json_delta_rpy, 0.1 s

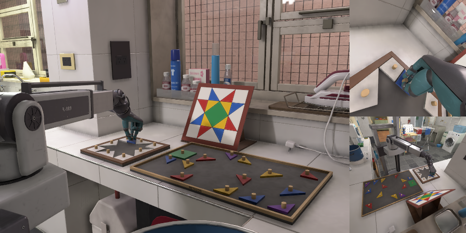R 783 153 906, 0 1 -100, 99 -11 0, 6, tips 15 37 122, 23 59 122, 6 57 123, -8 29 71, -18 31 64. Base. Camera -388 -659 1307, 87 44 -21, 44 -90 -3

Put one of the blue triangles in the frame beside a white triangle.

{"arm": {"position": {"x": 1.2, "y": 0.8, "z": -2.2}, "grip": 0.00}}
